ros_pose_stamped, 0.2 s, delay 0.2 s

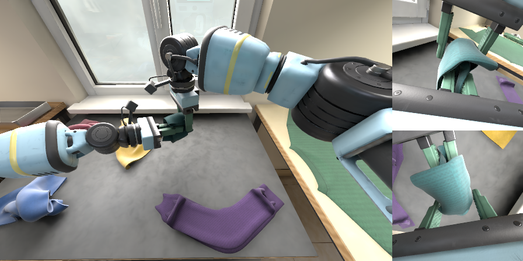R 588 37 327, 0 0 -100, 90 44 0, 56. L 573 60 315, 43 -88 -18, -89 -45 9, 11. Base. Head 0 43. Camera 241 0 609, 73 0 -68, 0 -100 0
right_pose: {position: {x: 0.5881, y: 0.0373, z: 0.3269}, orientation: {x: 0.530, y: 0.848, z: 0.002, w: 0.000}}
right_gripper: {position: 0.0558}
left_pose: {position: {x: 0.5726, y: 0.0597, z: 0.3146}, orientation: {x: 0.670, y: -0.378, z: 0.526, w: 0.363}}
left_gripper: {position: 0.0109}
base: {forward: 0.0000, left: 0.0000, turn_left: 0.000}
head: {pan: -0.001, tilt: 0.750}

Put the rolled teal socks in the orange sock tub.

right_pose: {position: {x: 0.5882, y: 0.0373, z: 0.3270}, orientation: {x: 0.530, y: 0.848, z: 0.003, w: 0.000}}
right_gripper: {position: 0.0448}
left_pose: {position: {x: 0.5726, y: 0.0597, z: 0.3147}, orientation: {x: 0.671, y: -0.376, z: 0.525, w: 0.364}}
left_gripper: {position: 0.0066}
base: {forward: -0.0001, left: 0.0000, turn_left: 0.000}
